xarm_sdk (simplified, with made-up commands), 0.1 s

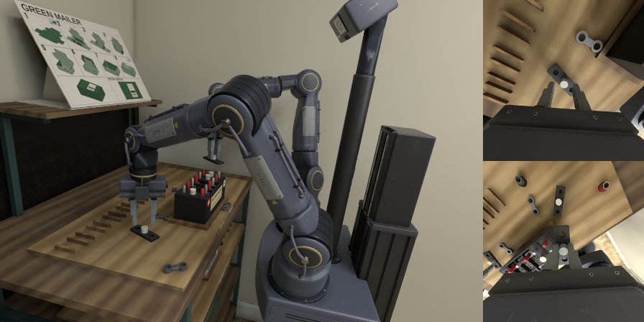R 398 -157 170, 0 0 -100, -56 -83 -1, 17. L 488 169 59, 0 0 -100, -91 -41 0, 36. Base. Camera 131 786 449, 16 -94 -29, -98 -20 10
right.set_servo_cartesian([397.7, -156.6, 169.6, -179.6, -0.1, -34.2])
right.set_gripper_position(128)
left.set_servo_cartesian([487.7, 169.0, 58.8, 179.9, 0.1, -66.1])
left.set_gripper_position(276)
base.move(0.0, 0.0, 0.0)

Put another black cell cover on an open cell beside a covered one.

right.set_servo_cartesian([397.6, -104.7, 188.4, -179.6, 0.0, -22.9])
right.set_gripper_position(67)
left.set_servo_cartesian([487.6, 168.9, 58.8, 179.9, 0.1, -66.1])
base.move(0.1, 0.0, 0.0)
